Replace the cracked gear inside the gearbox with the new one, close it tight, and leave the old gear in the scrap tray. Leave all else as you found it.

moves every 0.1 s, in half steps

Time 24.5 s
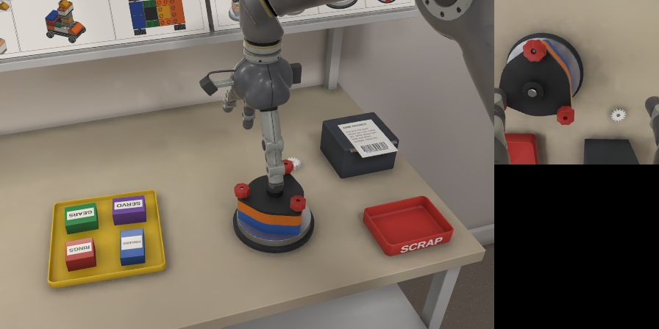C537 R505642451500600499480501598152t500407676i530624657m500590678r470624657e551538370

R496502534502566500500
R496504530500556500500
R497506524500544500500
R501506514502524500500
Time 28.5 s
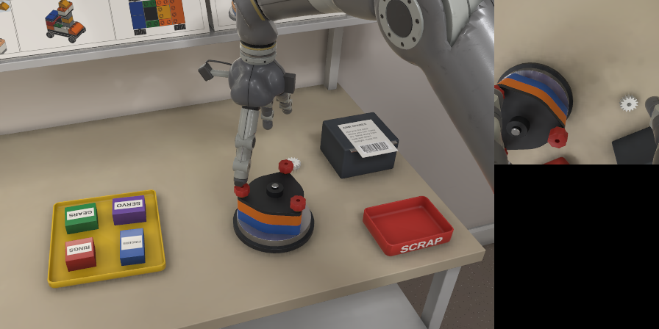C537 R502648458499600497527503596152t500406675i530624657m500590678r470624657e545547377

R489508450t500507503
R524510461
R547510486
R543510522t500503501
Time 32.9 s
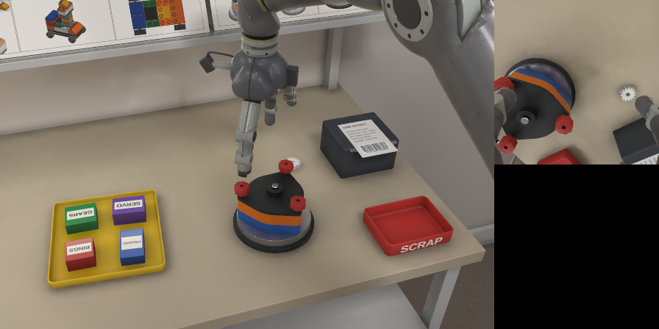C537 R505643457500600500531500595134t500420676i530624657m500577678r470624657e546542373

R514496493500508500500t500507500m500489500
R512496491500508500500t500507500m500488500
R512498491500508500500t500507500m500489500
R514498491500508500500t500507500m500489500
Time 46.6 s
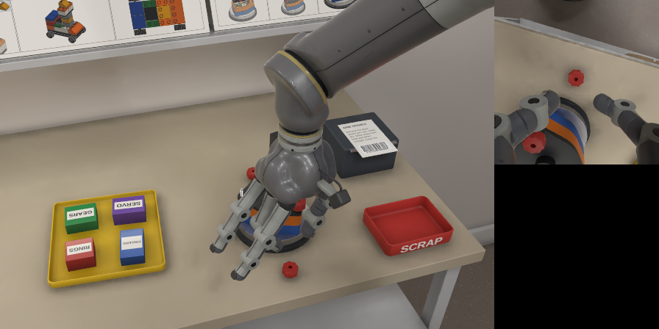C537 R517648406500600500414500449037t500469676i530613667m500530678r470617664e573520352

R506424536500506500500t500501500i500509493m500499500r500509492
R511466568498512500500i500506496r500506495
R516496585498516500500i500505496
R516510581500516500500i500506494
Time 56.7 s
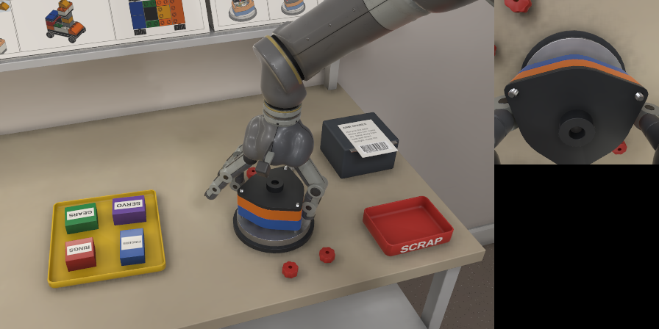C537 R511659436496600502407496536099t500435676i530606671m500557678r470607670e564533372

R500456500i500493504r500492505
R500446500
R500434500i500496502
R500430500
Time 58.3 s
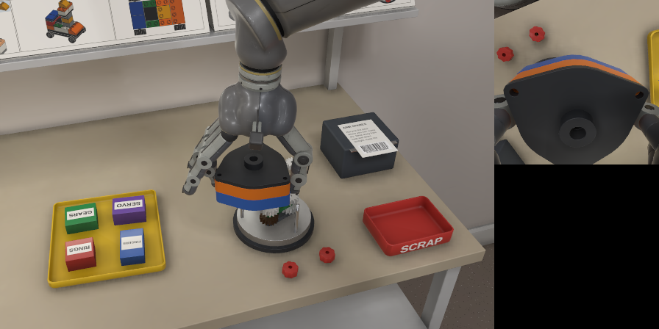C537 R502638423496600500400496508099t500435676i530597676m500557678r470599675e567524359

R461500444500466500500
R461502446500466500500
R463504444500466500500
R463508446498466500500
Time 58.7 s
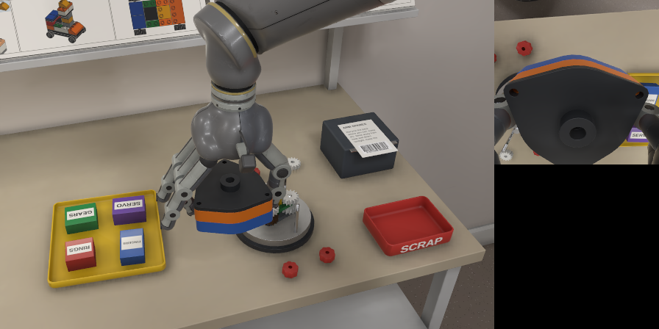C537 R493638410496600499402496481099t500435676i530597676m500557678r470599675e565524357

R468510452498470500500
R472514457500476500500
R478514469500482502500
R485516479500486502500
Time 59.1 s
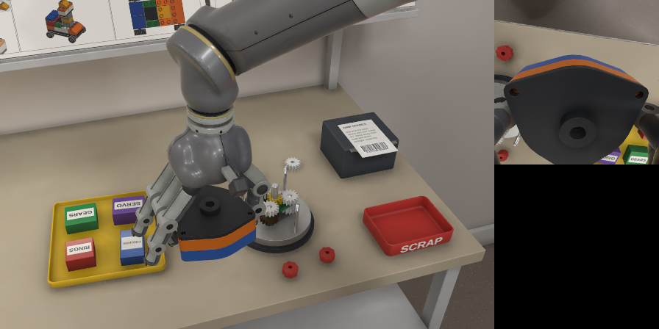C537 R486642399496600498409496459099t500435676i530597676m500557678r470599675e563524356

R494538490
R498564498
R500574502
R502574500
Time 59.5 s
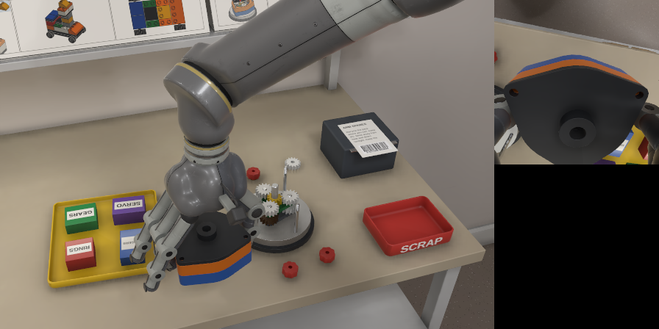C537 R485654398496600498410496456099t500435676i530597676m500557678r470599675e559528361

R502572498
R502570498e471526521
R502550500
R500524500
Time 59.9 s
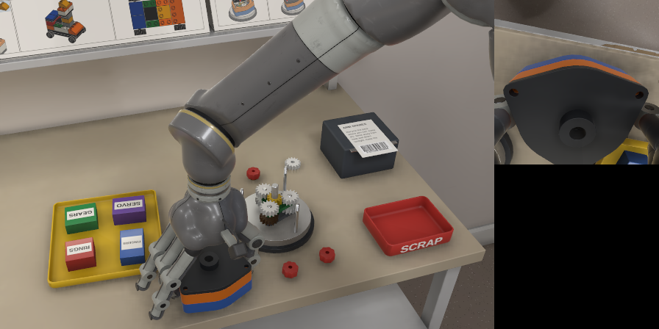C537 R485669398496600498410496457099t500435676i530597676m500557678r470599675e553534366

R500506500
R500502500
hold
hold
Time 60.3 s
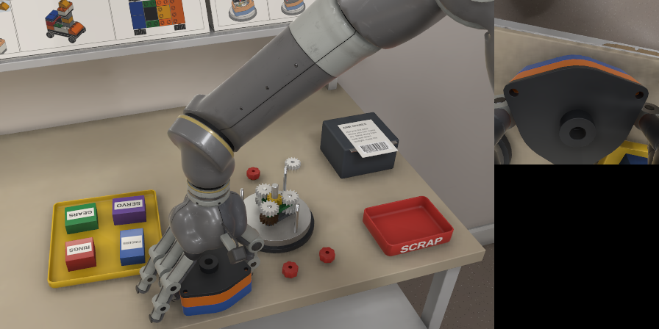C537 R485670398497600499410496457099t500435676i530597676m500557678r470599675e553534366

R500502502t500507501m500489500
Rt500499500m500499500
Rt500498500m500501500
Rt500497500m500502500
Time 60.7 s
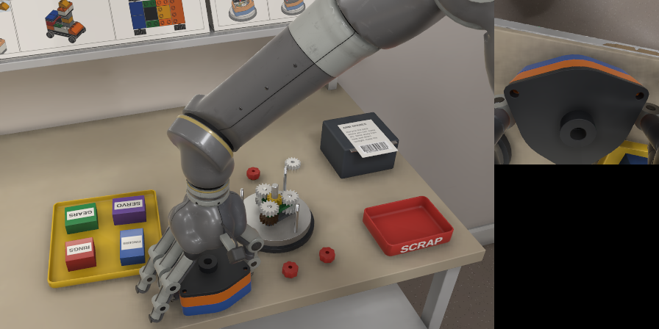C537 R485670398497600499410496457102t500434676i530597676m500559678r470599675e552534366

R502502500t500496501m500503500
Rt500496501m500503500
Rt500496501m500503500
Rt500496500
R502480500t500496500m500501500
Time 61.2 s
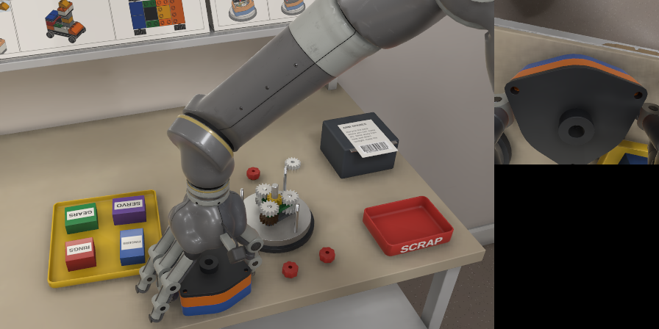C537 R485669398497600499410497456110t500430676i530597676m500563678r470599675e553534366

R502434502
R500398500t500497500i500513493m500508500r500511493
R500388500i500517490r500518488
R500410500t500500499i500525482m500490500r500523483
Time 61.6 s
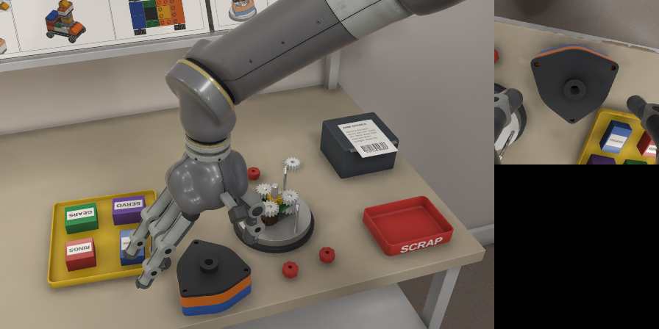C537 R485648398495600499410495456119t500427676i530610668m500569678r470612667e560527359

R500442500498500498500t500504500m500489500
R504468506498512498500t500504500m500489500
R513480517498536498500t500504500m500489500
R521482529500558500500t500506500m500488500
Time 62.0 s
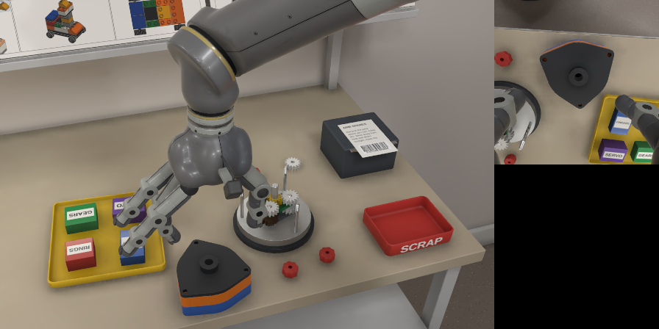C537 R487641401496600499404496474099t500430676i530624657m500552678r470624657e562524355

R528484537500574500500t500510500m500488500
R532488540500582500500t500512500m500495500
R532492542500582500500t500512500m500495500
R532494542500582500500t500510500
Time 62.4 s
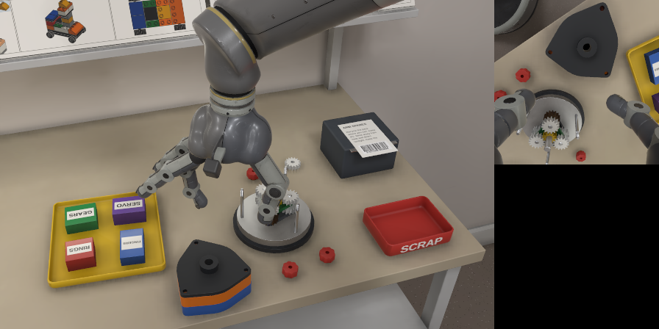C537 R494639410496600501407495535078t500443677i530625657m500544678r470624657e563523353

R532496542500584500500t500510500
R532498542500584500500t500510500
R530500541500584500500t500499499m500498499
R530502541500584500500t500502499i500498502m500493499r500498502
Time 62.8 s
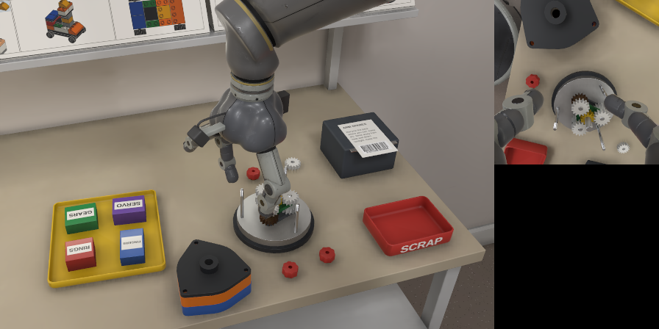C537 R501638419497600503448496585068t500449676i530624657m500541678r470624657e563523353

R530504543500584500500t500503499i500501500m500499500r500501500
R532508542500584498500t500505500m500502501
R532512542502582498500t500505500
R528512539502576500500t500502500i500499501m500498499r500499501
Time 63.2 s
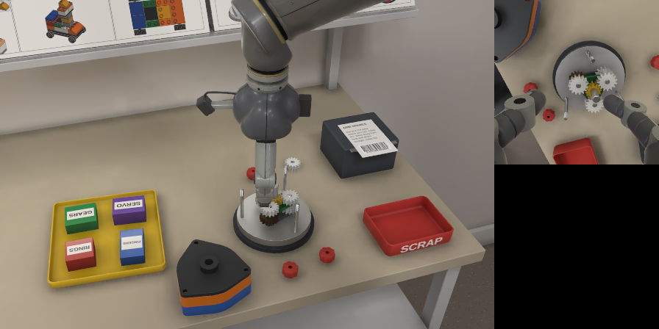C537 R508640429501600504510496599064t500454676i530625656m500541678r470625657e560525355

R524516533500564500500t500503500i500499501m500501500r500499500
R515514523500542500500m500501500
R506506510502518500500r500501499
R502500500502504500500
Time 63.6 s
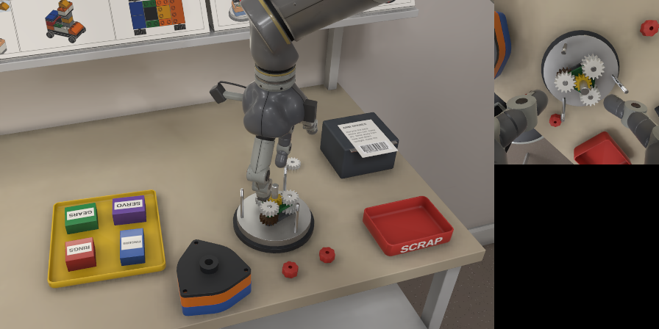C537 R510642433502600504536496593062t500456676i530625657m500541678r470625656e558527358

hold
hold
R502524500
R502546498
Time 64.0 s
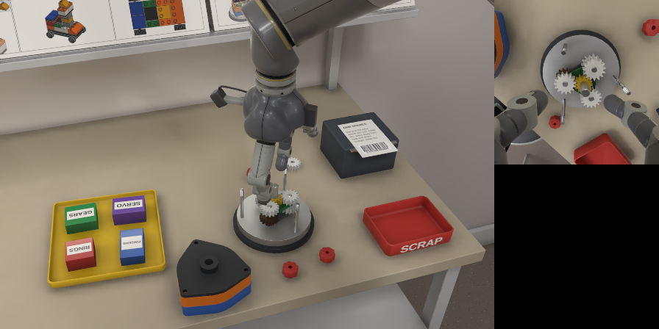C537 R511646432502600504536496593062t500456676i530625657m500541678r470625656e558527358

R502556498
R502550500
R502542498
R500530500t500503500m500497500
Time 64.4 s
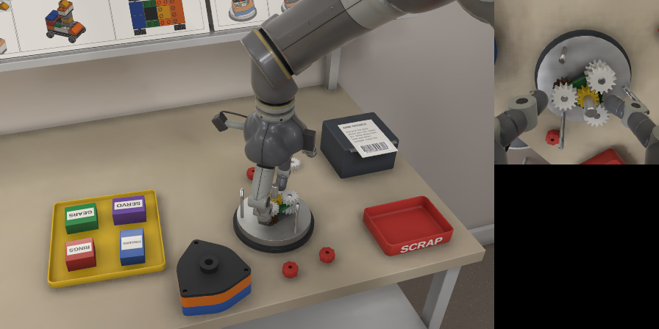C537 R511656432502600504536496593062t500456676i530624657m500541678r470625656e555530362

R500516500m500495499r500498502
R500506500t500506499i500496503m500491498r500493506
Rt500509498i500492506m500487497r500493506
Rt500506499i500493506m500492499r500492506
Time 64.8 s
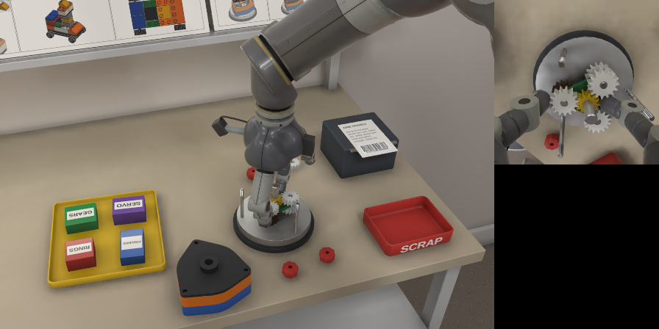C537 R511658432502600504536495593053t500459675i530619662m500536677r470619662e554531363

Rt500508499i500492506m500490498r500492506
Rt500505499i500492506m500493499r500492506
Rt500507499i500492506m500490498r500492505
Rt500507499i500492505m500489498r500492505
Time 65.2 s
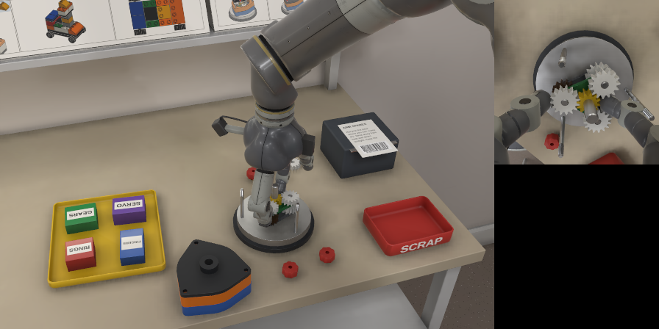C537 R511658432502600504536495593053t500460675i530610669m500536677r470609669e554531363

Rt500509499i500492505m500487498r500492505
Ri500494504r500492505
R500496500i500494503r500492504
R500494500i500496502
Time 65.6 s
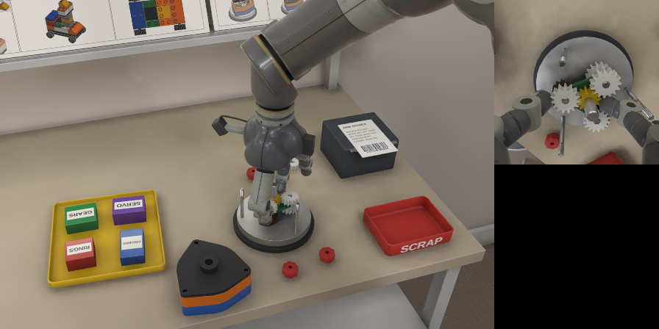C537 R511657432502600504536495593051t500461676i530603673m500535678r470600674e554531362

R500488500i500498501r500496502
R500482500i500497501r500496501
R500468500r500497501
R502452500
